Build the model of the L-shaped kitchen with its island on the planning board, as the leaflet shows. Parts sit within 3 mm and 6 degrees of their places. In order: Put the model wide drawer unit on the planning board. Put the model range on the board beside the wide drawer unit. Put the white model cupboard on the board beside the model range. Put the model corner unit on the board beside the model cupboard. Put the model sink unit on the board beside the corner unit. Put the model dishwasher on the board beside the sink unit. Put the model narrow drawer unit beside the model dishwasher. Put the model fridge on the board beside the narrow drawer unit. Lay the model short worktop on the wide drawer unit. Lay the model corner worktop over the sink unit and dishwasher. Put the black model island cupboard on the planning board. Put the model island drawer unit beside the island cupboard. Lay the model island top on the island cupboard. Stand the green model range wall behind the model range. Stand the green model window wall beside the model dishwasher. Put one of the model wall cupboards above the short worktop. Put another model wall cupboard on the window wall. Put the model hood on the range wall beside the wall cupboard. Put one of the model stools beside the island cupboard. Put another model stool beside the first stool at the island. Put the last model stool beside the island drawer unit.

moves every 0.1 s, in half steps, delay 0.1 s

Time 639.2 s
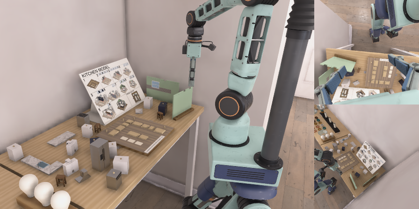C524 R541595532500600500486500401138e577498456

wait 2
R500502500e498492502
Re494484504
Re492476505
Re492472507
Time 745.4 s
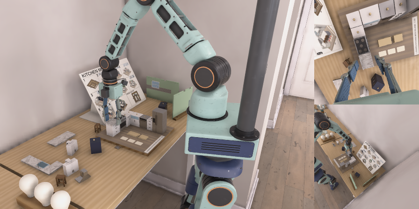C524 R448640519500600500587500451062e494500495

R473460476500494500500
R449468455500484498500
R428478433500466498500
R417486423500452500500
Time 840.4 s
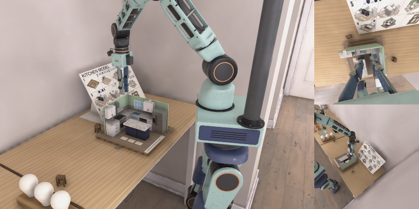C524 R463608539502600499536500593026e501492476

R600504564500438500500
R602510564500434500500
R602524564500432500500
R598540562500432500500
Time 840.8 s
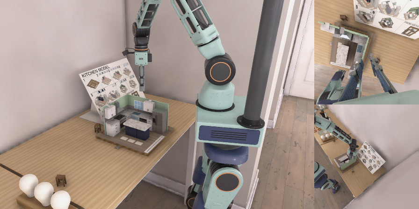C524 R484609552501600499490501600026e511486487

R587562553500432500500
R571580544500436500500
R554592531500442500500
R535594522500452500500
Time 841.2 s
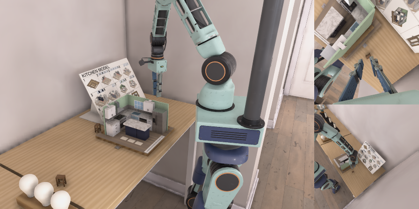C524 R502624563500600499445501583026e514488503

R519584511502468500500
R510572505502482500500
R504556500500492500500
R500536500
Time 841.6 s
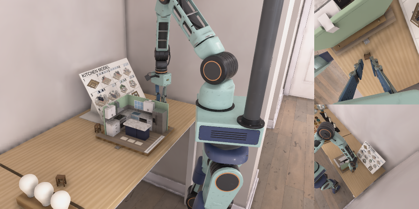C524 R506642565501600499428501570026e512497518

R500516500
R500504500
hold
hold
R500500500500498500517
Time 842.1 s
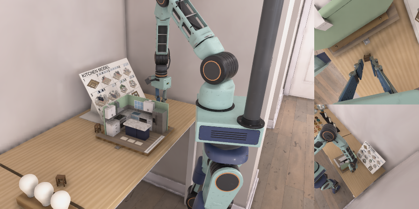C524 R506645565501600499428501569026e511500521

hold
hold
hold
hold
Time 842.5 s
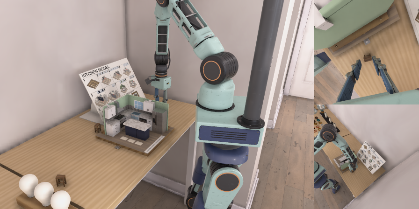C524 R506645565501600499427501569043e511500521

R498508504502500502500
R496518506502498502500
R498522504
R498520502
